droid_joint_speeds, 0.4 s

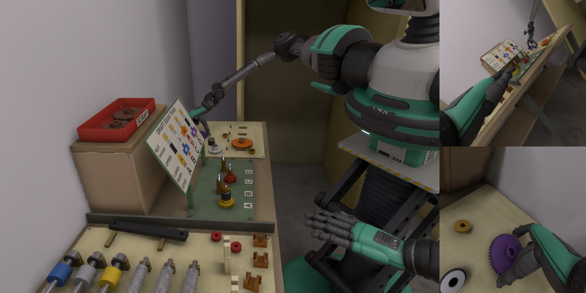R joints 86 108 -112 85 82 -21 23, 318 -705 19, 1 0 -100, 81 -59 1, 96, tips 15 -12 123, 23 105 124, 6 106 125, -10 40 66, -21 39 59. L joints 85 82 -122 131 -8 12 59, 318 108 50, 15 -44 -88, -31 83 -47, 30, tips 55 -104 74, 27 -144 97, 4 -153 102, -17 -145 98, -40 -122 85. Torso joints 235. Base. Camera 740 356 547, -40 -79 -47, -88 47 -3

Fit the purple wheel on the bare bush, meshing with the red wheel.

[-0.01, -0.03, -0.03, -0.03, 0.02, 0.03, 0.00, 0.00, 0.000, 0.009, 0.001, 0.000, -0.009, 0.001, 0.000, -0.003, 0.000, 0.000, 0.000, 0.000, 0.000, 0.000, 0.000, 0.00, -0.01, 0.00, 0.00, 0.00, 0.00, 0.01, 0.69, 0.000, 0.000, 0.000, 0.000, 0.000, 0.000, 0.000, 0.000, 0.000, 0.000, 0.000, 0.000, 0.000, 0.000, 0.000, 0.000, 0.000, 0.000, 0.000]
